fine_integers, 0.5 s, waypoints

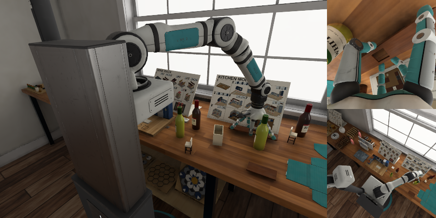R 628 -320 35, 0 0 -100, 100 2 0, 52, tips 0 -33 147, 102 -33 138, 20 28 147, -20 28 146, -107 -35 134. Base. Camera -320 -431 614, 71 55 -45, 59 -81 -6
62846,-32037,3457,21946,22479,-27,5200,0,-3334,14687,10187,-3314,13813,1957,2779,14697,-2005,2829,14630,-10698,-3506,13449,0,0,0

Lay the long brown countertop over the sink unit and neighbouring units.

62661,-30892,22704,21433,23032,13,3726,0,-2879,14545,10226,-3305,13779,1831,2304,14576,-1918,2537,14541,-10740,-3520,13429,-7,-14,-1
